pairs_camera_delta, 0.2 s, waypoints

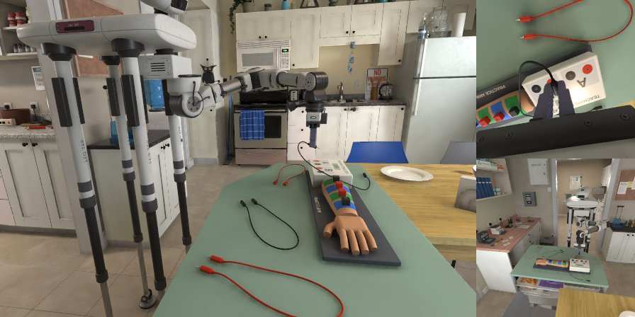R 279 -56 1025, 3 95 31, 32 -30 90, 10. Base. Camera 392, -3 -96 -27

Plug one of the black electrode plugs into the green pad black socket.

position x=-12 y=+5 z=-17 rotation rx=+7.7 ry=+15.6 rz=+9.6 grip=-10 | base forward=+0 left=+0 turn_left=+0.0
